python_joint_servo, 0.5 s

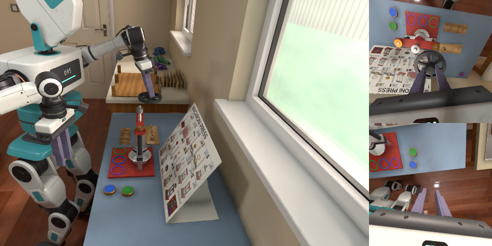R joints 105 79 -85 123 -76 106 41, 340 -350 268, 0 0 -100, 8 -100 0, 29. L joints 117 16 -91 83 -80 103 -80, 499 77 362, 21 15 -97, -56 83 1, 30. Torso joints 374. Base. Camera 798 -891 786, -11 86 -49, 98 18 9
right.servo_j([1.840, 1.378, -1.476, 2.138, -1.328, 1.845, 0.711])
right.gripper.move(0.029)
left.servo_j([2.041, 0.277, -1.591, 1.444, -1.391, 1.792, -1.395])
left.gripper.move(0.030)
torso.move(0.374)
base.move(0.000, 0.000, 0.000)

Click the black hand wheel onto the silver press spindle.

right.servo_j([1.839, 1.380, -1.476, 2.138, -1.328, 1.843, 0.709])
left.servo_j([2.050, 0.231, -1.585, 1.417, -1.377, 1.790, -1.364])
left.gripper.move(0.000)
